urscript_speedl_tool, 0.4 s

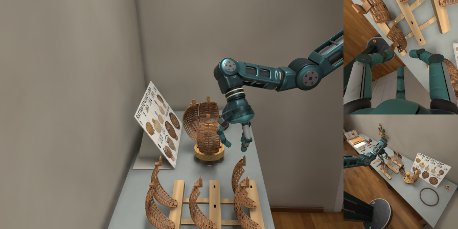R 178 575 926, 3 100 0, -34 1 94, 46, tips 0 -31 152, 27 16 152, -27 16 152. Base. Camera 855, -3 44 90, 100 7 0

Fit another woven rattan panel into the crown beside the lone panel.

speedl(in_tool([0.005, -0.044, 0.045, 0.01, 0.00, -0.15]), a=5)
rq_move(176)
set_thumb([0.000, 0.000, 0.000])
set_index([0.000, 0.000, 0.000])
set_middle([0.000, 0.000, 0.000])
set_base([0.000, 0.000, 0.000])
